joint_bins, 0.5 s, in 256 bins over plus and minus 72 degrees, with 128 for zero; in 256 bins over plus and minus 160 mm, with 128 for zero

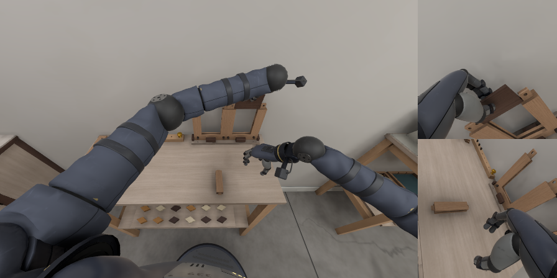R joints 53 49 -63 118 65 -62 5, 464 -102 120, 1 0 -100, 53 85 1, 56, tips 15 11 125, 23 82 126, 6 82 125, -10 40 66, -22 39 59. L joints 87 -3 -77 62 28 -86 73, 708 -54 290, 30 9 -95, -93 -20 -31, 3, tips 15 -38 124, 23 -55 125, 6 -56 125, -10 -42 58, -22 -41 53. Torso joints 764. Base. Head 12 47. Camera 128 17 615, 67 14 -73, 21 -98 0

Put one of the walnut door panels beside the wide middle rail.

127 128 128 128 127 129 128 150 128 128 128 128 128 128 128 128 128 128 128 128 128 128 128 133 124 125 110 147 135 120 0 128 128 128 128 128 128 128 128 128 128 128 128 128 128 128 131 128 128 128 128 128
